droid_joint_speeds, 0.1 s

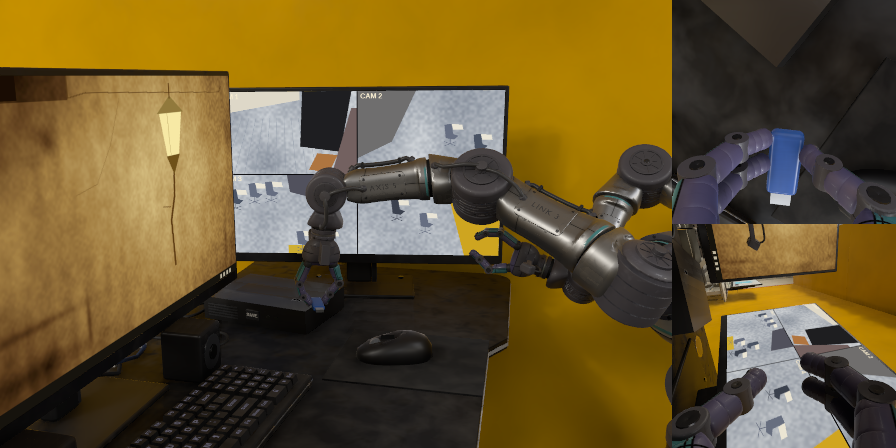R joints 116 -14 57 109 -10 85 -42, 323 172 144, 72 64 26, -19 -17 97, 18, tips 0 -15 96, 8 14 97, -8 14 97. L joints 119 12 -60 52 49 -76 16, 393 435 80, 12 7 -99, -34 -94 -10, 14, tips 0 14 95, 8 -12 97, -8 -12 96. Torso joints 130. Camera -493 910 413, 85 -49 -21, -50 -87 -1

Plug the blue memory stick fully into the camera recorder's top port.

[-0.38, -0.12, 0.29, -0.41, -0.09, -0.20, -0.42, 0.79, 0.000, 0.000, 0.000, 0.000, 0.000, 0.000, 0.000, 0.000, 0.000, 0.44, -0.84, -0.21, 1.09, 0.25, 0.21, 0.96, 1.00, 0.000, 0.000, 0.000, 0.000, 0.000, 0.000, 0.000, 0.000, 0.000, -0.002]
